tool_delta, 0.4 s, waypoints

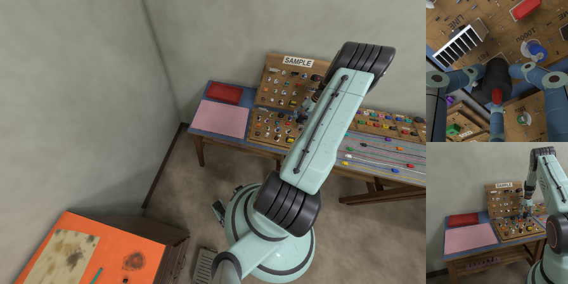R 537 683 546, 2 100 0, -17 0 99, 34, tips 0 -25 146, 22 13 146, -21 12 146. Base. Head -32 61. Camera 728, 0 87 48, 100 0 0

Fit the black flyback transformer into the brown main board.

R501500465500500500513t500494500i505503500m494503500 E500499
